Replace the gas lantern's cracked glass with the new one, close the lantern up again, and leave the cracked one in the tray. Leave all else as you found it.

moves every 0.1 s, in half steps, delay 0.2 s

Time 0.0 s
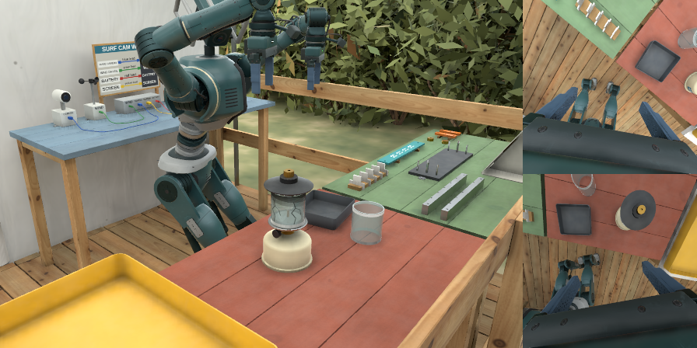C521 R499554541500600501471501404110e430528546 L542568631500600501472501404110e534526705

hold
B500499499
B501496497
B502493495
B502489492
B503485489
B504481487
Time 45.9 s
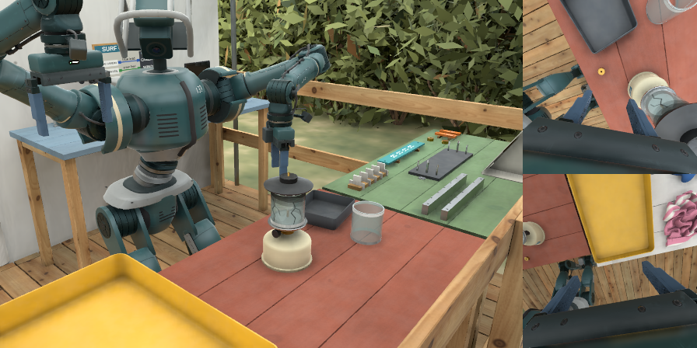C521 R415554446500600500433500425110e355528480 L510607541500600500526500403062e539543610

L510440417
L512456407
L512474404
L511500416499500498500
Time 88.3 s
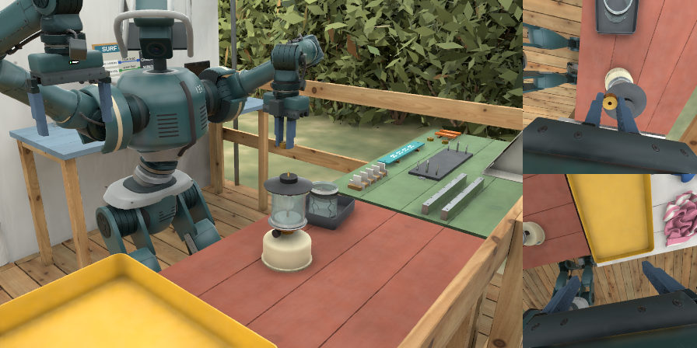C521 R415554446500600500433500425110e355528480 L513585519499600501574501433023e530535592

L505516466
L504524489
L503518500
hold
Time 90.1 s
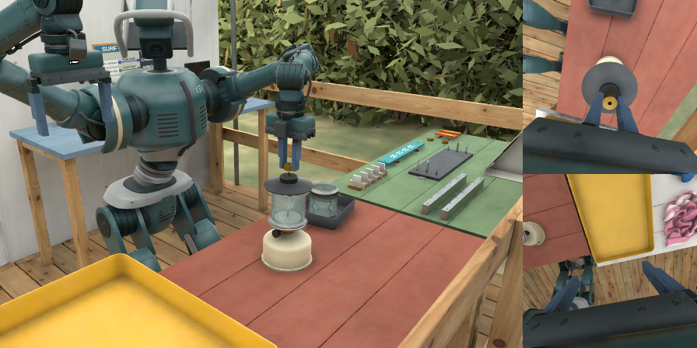C521 R415554446500600500433500425110e355528480 L514596505500600501581500441023e527540580

L500510500
L500506500
hold
hold
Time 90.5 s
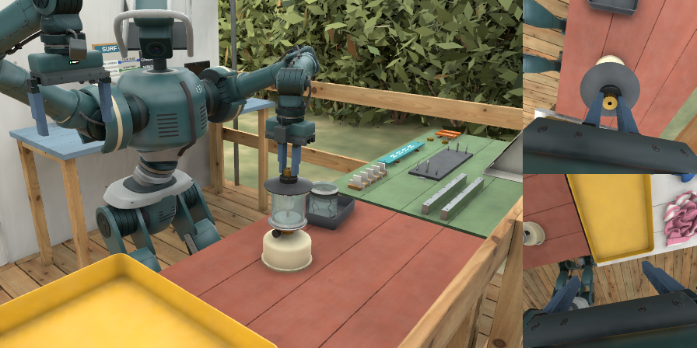C521 R415554446500600500433501425110e355528480 L514598505500600500581500441024e528542580

L502504499502524499500
L502504499502550499500
L502504499499574498500e504510499
L502504499499594498500
L502504499500602500500
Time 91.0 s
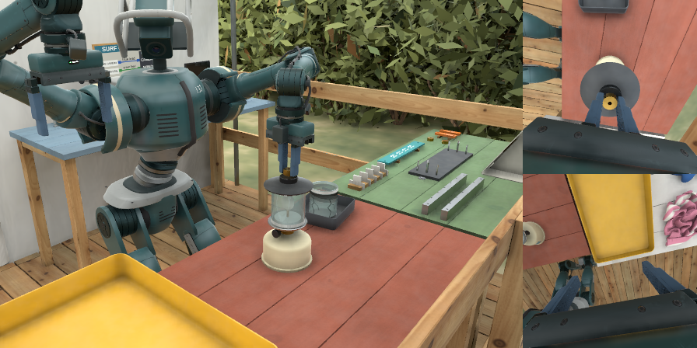C521 R415554447500600500433500425110e355528480 L514598505500600500569500428024e528543579

L503504500500604500500e506512500
L502504499499604498500
L502504499499604498500
L502504499500604500500
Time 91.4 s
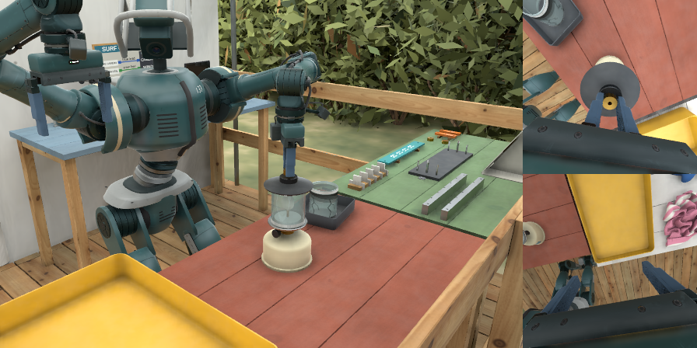C521 R415554447500600500433500425110e355528480 L514598505500600500492500400024e529546579

L503504500500604500500e504512499
L503504500499606498500
L503504500499604498500
L501504502500604500500e503510500
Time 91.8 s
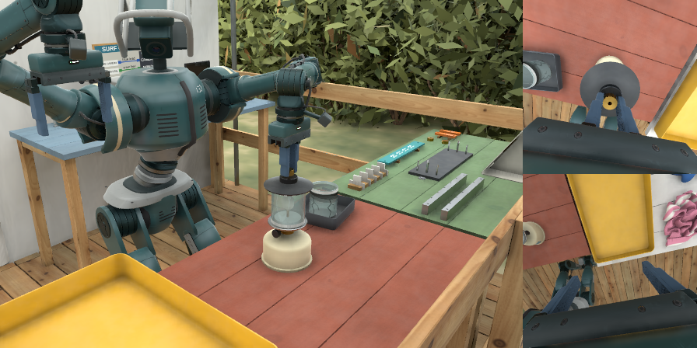C521 R415554447500600500433501425110e355528480 L514598505500600500424500435024e530549579

L501504502502604499500
L503504500500604497500
L503504500499604498500e503508500
L503504500500604500500
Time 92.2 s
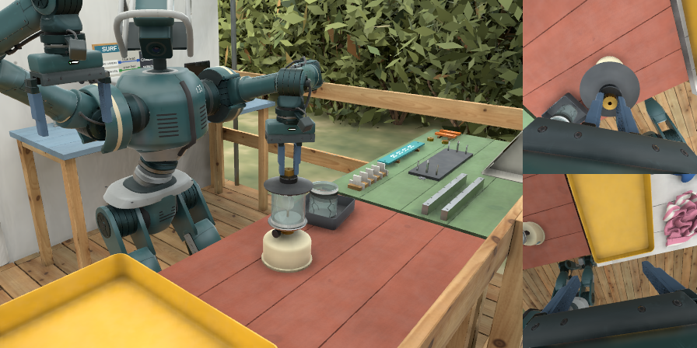C521 R415554446500600500433501425110e355528480 L514598505500600500400500498024e530551579

L503504500502604499500
L503504500500604497500
L503504500499604498500e503508500
L503504500500604500500
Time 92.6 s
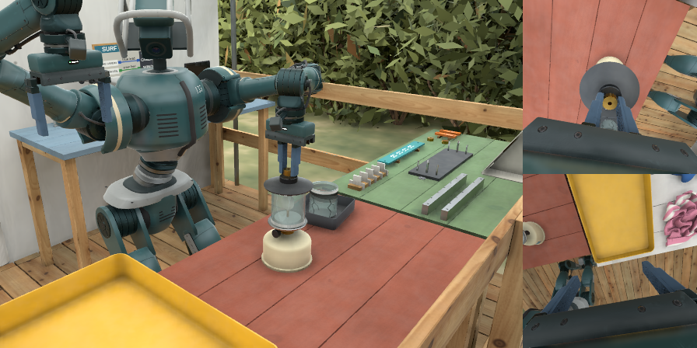C521 R415554447500600500433501425110e355528480 L514598505500600500428500570023e531553578

L503504500499604498500
L503504500499604498500e502506499
L503504500499604498500
L503504500499604498500
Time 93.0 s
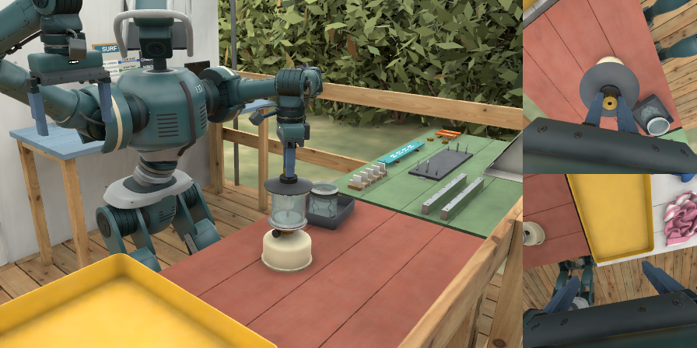C521 R415554446500600500433500425110e355528480 L514598505500600500499500600024e531555578

L503504500502604499500e500506500
L503504500502604499500
L503504500499602498500
L503504500499586498500e503504503
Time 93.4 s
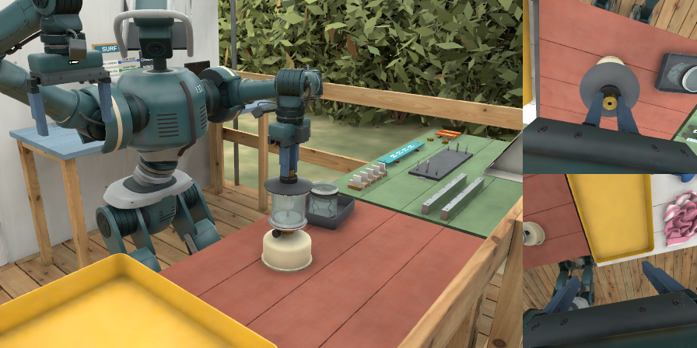C521 R415554446500600500433501425110e355528480 L514598505500600500570500571024e531556578

L503504500500566500500
L503504500500538500500
hold
hold
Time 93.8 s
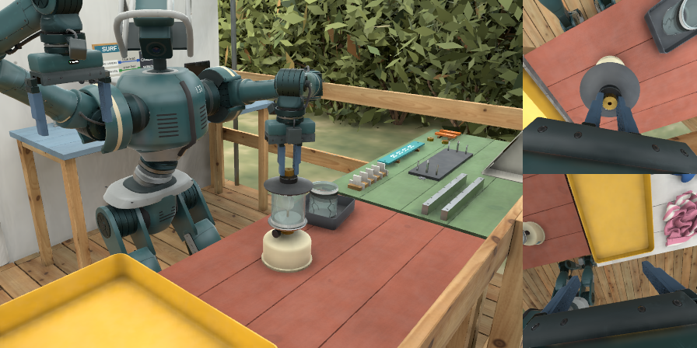C521 R415554447500600500433500425110e355528480 L514598505500600500599500515024e531557577

L500500500
hold
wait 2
L502502499500482500510
L503504500500460500500
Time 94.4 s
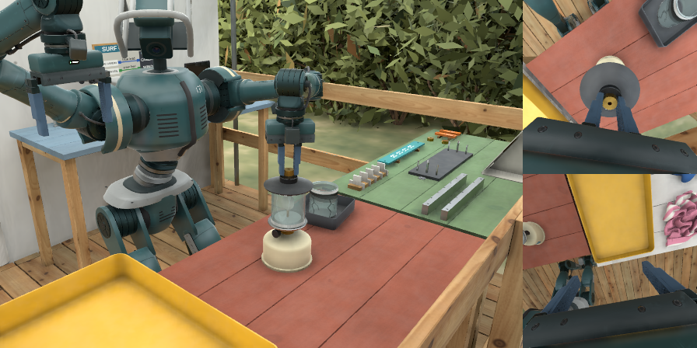C521 R415554446500600500433501425110e355528480 L514598505500600500600500509023e532558577

L500502500500432500500
L500500500500406500500e500492503
L500498500500396500500
L500498500501394502500
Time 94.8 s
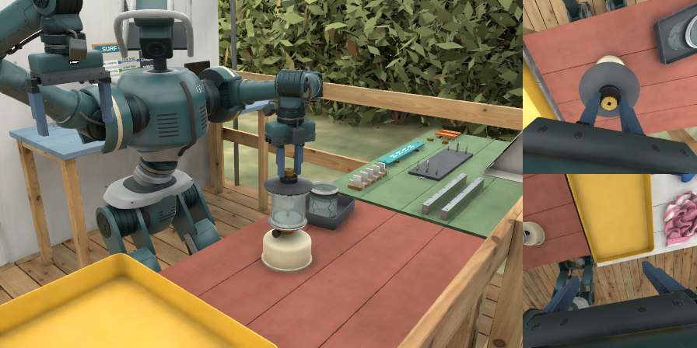C521 R415554446500600500433500425110e355528480 L515599505500600500588500547033e532558577

L500500500501394502500e498492501
L500500500500394500500
L500498500500394500500
L500500500500394500500e498490501
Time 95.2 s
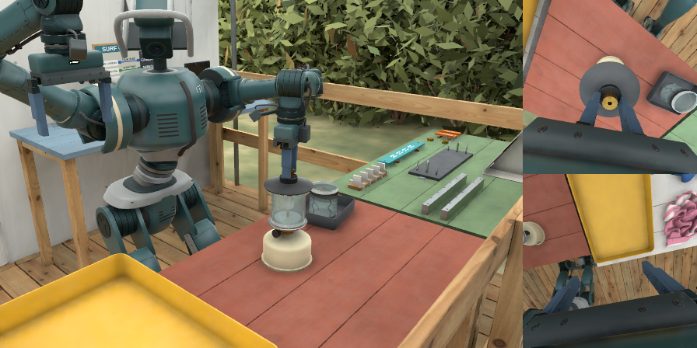C521 R415554446500600500433500425110e355528480 L515598505500600500527500596033e531556578

L500500500500394500500
L500498500500394500500
L500498500501394502500e497490500
L500500500501394502500
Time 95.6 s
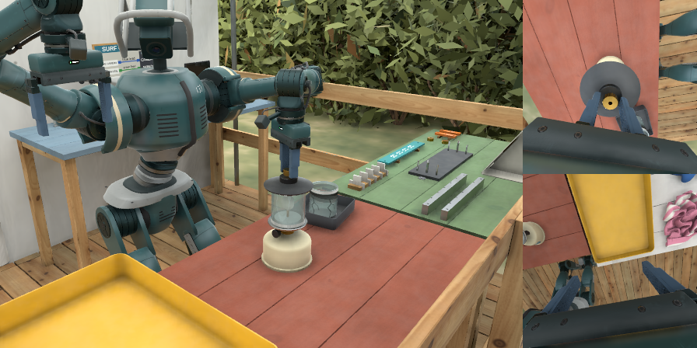C521 R415554446500600500433500425110e355528480 L515598505500600500448500586033e531554578

L500500500500394500500
L500498500500394500500e498488504
L500498500500392500500
L500500500500394500500
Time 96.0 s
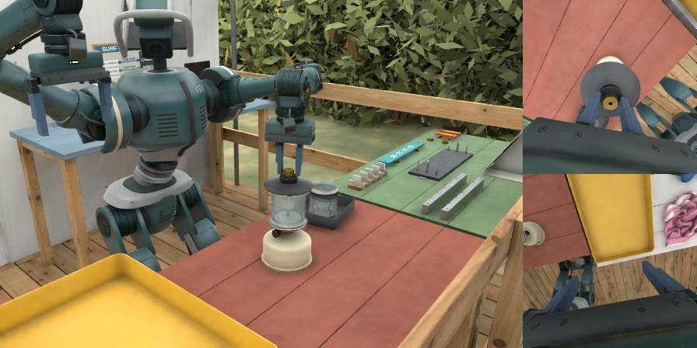C521 R415554446500600500433500425110e355528480 L515598505500600500402500522033e531553578

L499502498498394501500e497488503
L500500500498394501500
L501498502500394500500
L500500500501394502500e496486501
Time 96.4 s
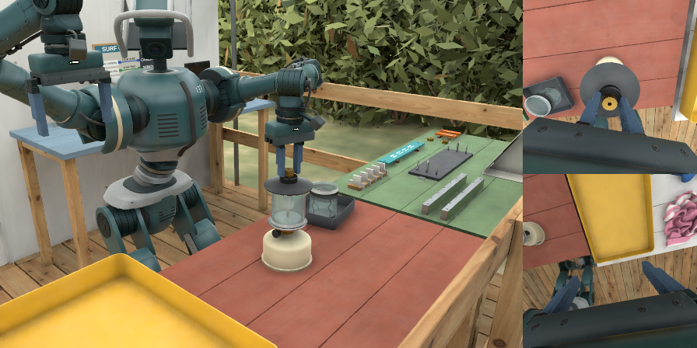C521 R415554446500600500433501425110e355528480 L514598505500600500423500436033e530549579

L499500498500394503500
L500500500500394500500
L500500500500394500500e496486501
L500500500500396500500
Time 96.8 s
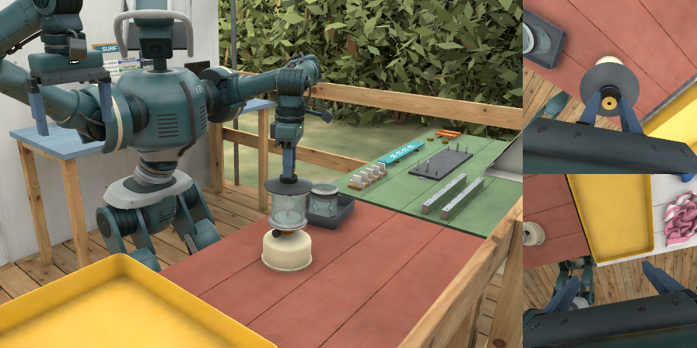C521 R415554446500600500433500425110e355528480 L514598505500600500484500401033e529547579

L500500500500412500500
L500500500500432500500
L500500500500462500500e497490503
hold
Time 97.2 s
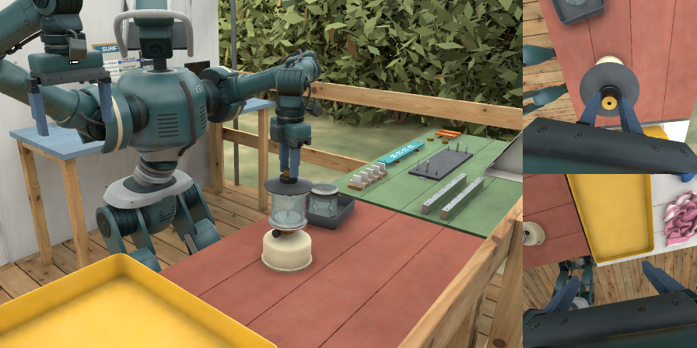C521 R415554446500600500433500425110e355528480 L514598505500600500553500415033e529545579

hold
L500500500500500500500
hold
L500500500500500500486
hold
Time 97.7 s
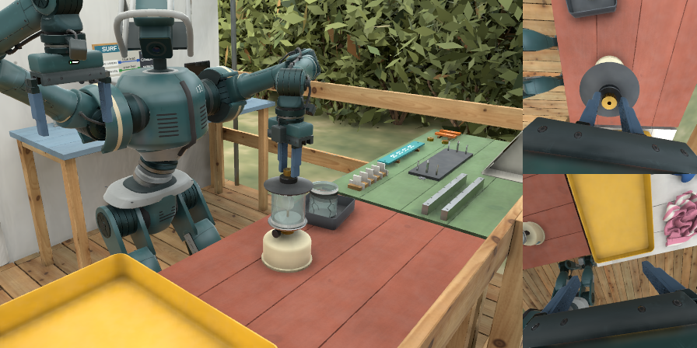C521 R415554446500600500433500425110e355528480 L514598505500600500562500421033e528543579

hold
hold
L502500499500504500500
L502500499500524500494
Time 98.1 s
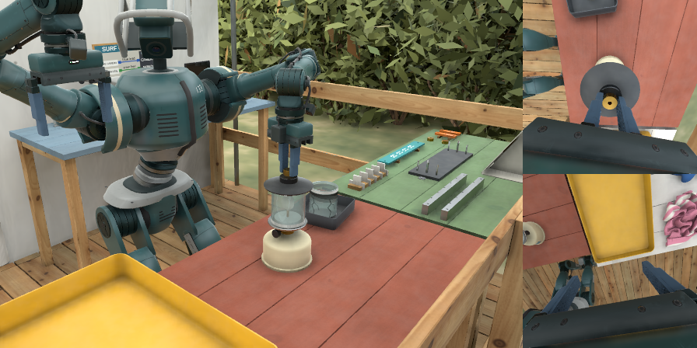C521 R415554447500600500433500425110e355528480 L514598505500600500562500421025e528543579

L502500499500550500500
L502500499500576500500
L502500499500596500500e503510500
L502500499500604500500
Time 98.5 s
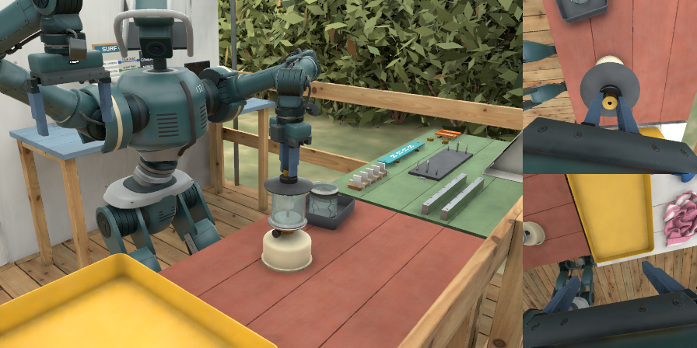C521 R415554447500600500433500425110e355528480 L514598505500600500546500411025e529545579

L502500499500606500500
L502500499499606498500e504512499
L502500499499606498500
L502500499500604500500
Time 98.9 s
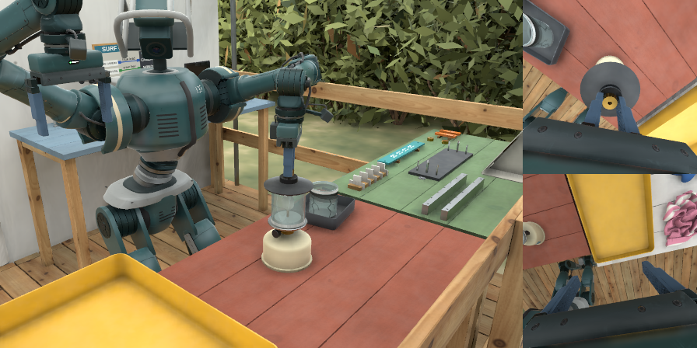C521 R415554446500600500433501425110e355528480 L514598505500600500471500404025e530548579

L502500499500604500500e503508500
L500500500499606498500
L500500500499606498500
L502500499500604500500e500508497
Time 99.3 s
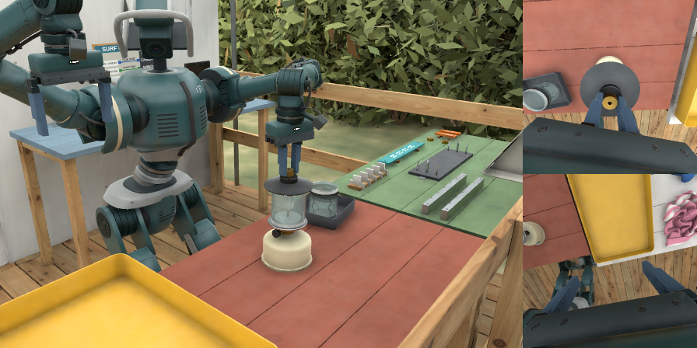C521 R415554446500600500433500425110e355528480 L514598505500600500411500454025e530550579

L502500499500604500500
L500500500499606498500
L500500500499606498500e502506499
L502500499499604498500
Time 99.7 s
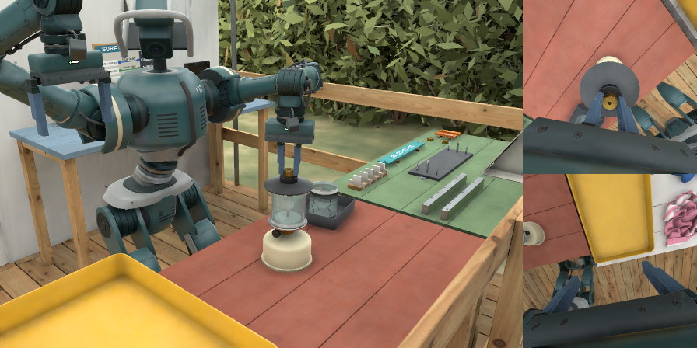C521 R415554446500600500433501425110e355528480 L514598505500600500405500532025e531552578

L502500499499604498500
L502500499499606498500e502506499
L502500499499606498500
L502500499499604498500
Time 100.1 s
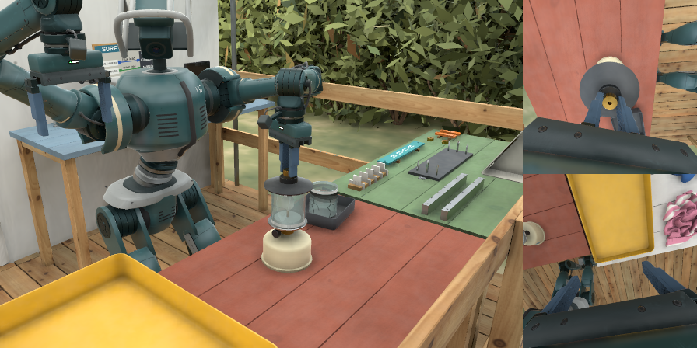C521 R415554447500600500433501425110e355528480 L514598505500600500457500590025e531555578

L502502499499604498500e501506502
L502502499499606498500
L502500499499606498500
L502500499500604500500e500504500
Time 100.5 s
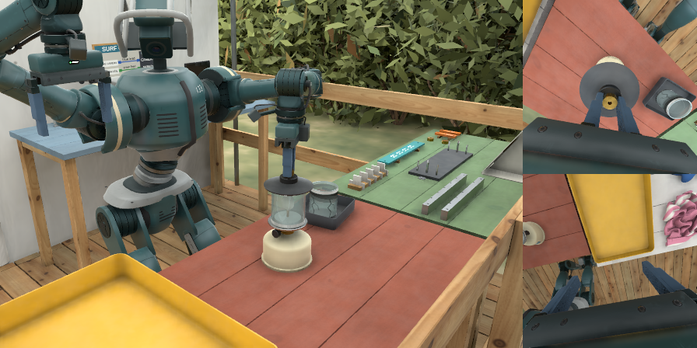C521 R415554447500600500433500425110e355528480 L514598505500600500545500589025e531556577

L502502499500602500500
L500502500499588498500
L502500499499566498500
L502500499500538500500
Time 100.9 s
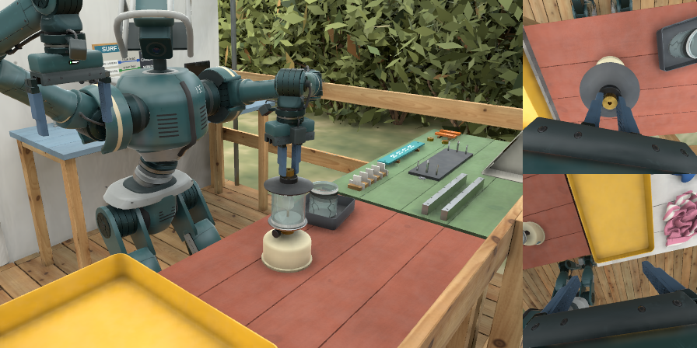C521 R415554447500600500433501425110e355528480 L514598505500600500592500540025e531557577

hold
hold
hold
L500500500500480500510
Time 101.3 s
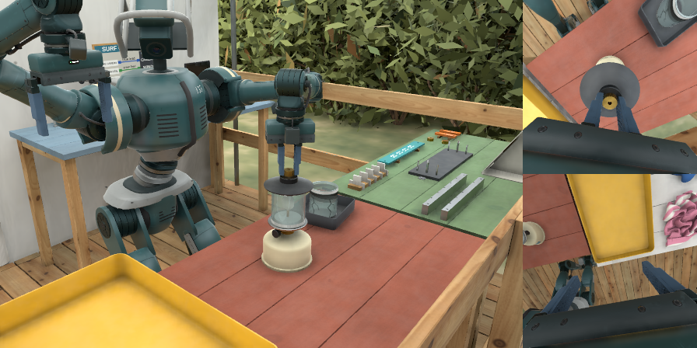C521 R415554447500600500433501425110e355528480 L514598505500600500600500509025e531558577

L500500500500458500509e500492503
L500500500500430500500
L500500500500406500500
L500500500500396500500e500492503
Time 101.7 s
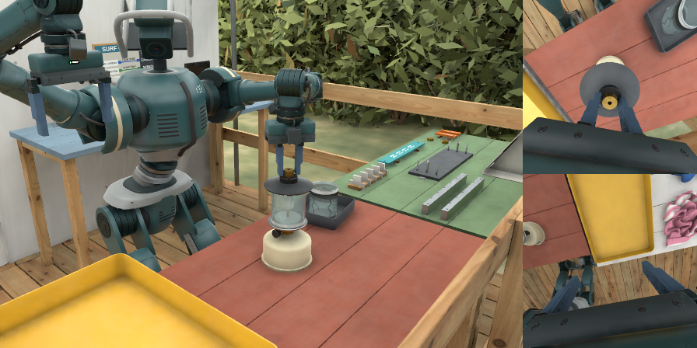C521 R415554446500600500433500425110e355528480 L514598505500600500597500524034e531558577

L500500500500394500500
L500500500500394500500
L500502500501394502500e498492501
L500500500501394502500
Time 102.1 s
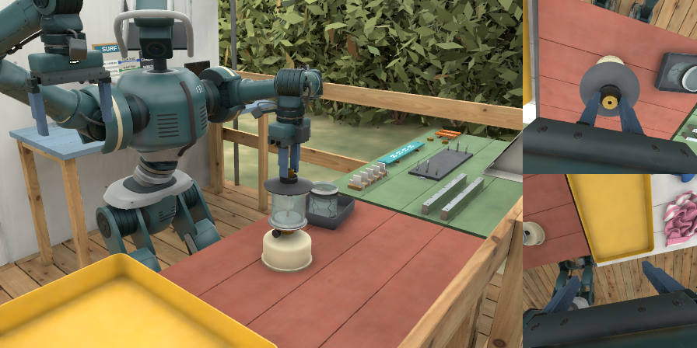C521 R415554446500600500433500425110e355528480 L514598505500600500555500584034e531556578

L500498500500394500500
L500500500500394500500e500492503
L500500500500394500500
L498500501500394500500
